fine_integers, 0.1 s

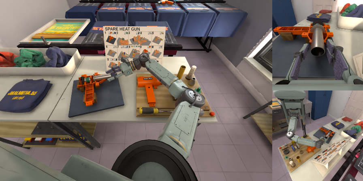R 657 363 65, -55 78 -31, 82 58 0, 50. Base. Head 20 50. Camera 228 26 535, 60 22 -77, 34 -94 0
65652,36256,6537,-8916,-17282,-6504,5035,0,0,0,3485,8733

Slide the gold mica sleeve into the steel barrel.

66472,35171,6937,-8902,-17282,-6511,5031,-7,-13,-1,3493,8729
